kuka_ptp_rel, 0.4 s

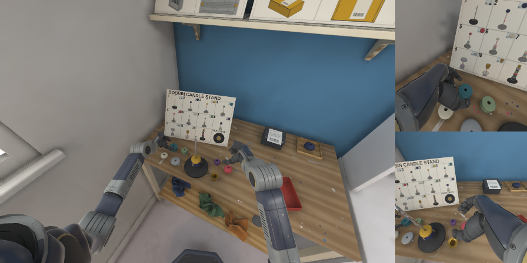R joints 10 6 -25 118 -3 -72 61, 497 -90 194, 34 54 -77, 85 -52 0, 50, tips 15 14 124, 24 79 126, 7 79 125, -10 40 66, -21 39 59. L joints 41 32 -50 66 35 -36 40, 652 219 56, 31 -57 -76, -88 -48 0, 35, tips 15 -12 124, 15 -81 126, 6 -43 74, -10 -40 65, -22 -40 59. Torso joints 602. Base. Camera 115 9 706, 71 7 -70, 10 -100 0

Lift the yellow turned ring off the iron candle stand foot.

R: PTP_REL {A1 0.00, A2 0.11, A3 0.01, A4 -0.02, A5 0.05, A6 -0.10, A7 0.02}
R: GRIP(50.2)
L: PTP_REL {A1 7.42, A2 -12.74, A3 -2.81, A4 19.48, A5 -11.86, A6 -8.74, A7 4.18}
L: GRIP(39.7)
L: SET_thumb({thumb_x -0.1, thumb_y 1.5, thumb_z 0.0})
L: SET_index({index_x 0.0, index_y -1.9, index_z 0.0})
L: SET_little({little_x 0.9, little_y 0.5, little_z 1.1})
